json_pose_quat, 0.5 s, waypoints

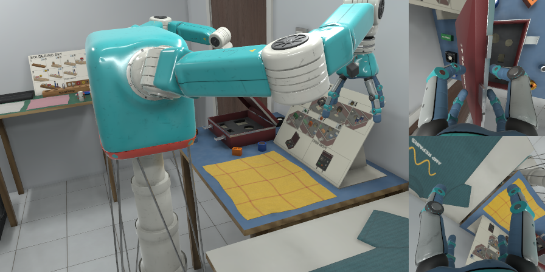R 438 -398 344, 0 0 -100, 0 100 0, 126, tips 0 -73 123, 72 0 123, 0 72 123, -72 0 123. L 452 347 231, 32 2 -95, -63 -74 -23, 57, tips 0 36 123, 34 0 122, 0 -34 122, -35 0 123. Base. Camera -101 -1057 620, 25 89 -37, 95 -30 -7
{"right": {"position": [0.438, -0.398, 0.344], "rotation": [0.002, 0.000, -1.000, 0.000], "gripper": 0.126, "thumb": [0.000, -0.073, 0.123], "index": [0.072, 0.000, 0.123], "middle": [0.000, 0.072, 0.123], "ring": [-0.072, 0.000, 0.123]}, "left": {"position": [0.452, 0.347, 0.231], "rotation": [0.067, -0.921, 0.355, -0.147], "gripper": 0.057, "thumb": [0.000, 0.036, 0.123], "index": [0.034, 0.000, 0.122], "middle": [0.000, -0.034, 0.122], "ring": [-0.035, 0.000, 0.123]}, "base": [0.000, 0.000, 0.000]}

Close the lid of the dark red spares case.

{"left": {"position": [0.379, 0.342, 0.151], "rotation": [0.094, -0.905, 0.351, -0.220], "gripper": 0.065, "thumb": [0.000, 0.039, 0.123], "index": [0.039, 0.000, 0.123], "middle": [0.000, -0.039, 0.123], "ring": [-0.039, 0.000, 0.124]}}
